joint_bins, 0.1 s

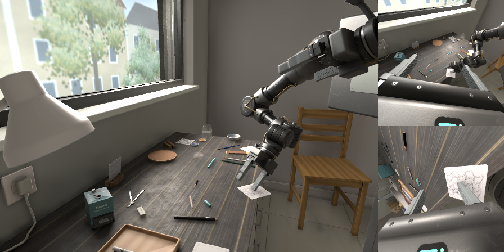R joints 25 51 -106 134 75 -61 -70, 351 -264 41, 64 8 -76, -76 -10 -65, 79. L joints 125 30 -122 144 0 -24 -78, 378 -23 440, 22 -88 -41, -97 -18 -15, 110. Torso joints 765. Camera 770 412 461, -27 -93 -26, -96 28 -1

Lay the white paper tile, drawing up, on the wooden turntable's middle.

126 128 129 130 131 129 123 185 128 128 128 128 128 128 128 255 128
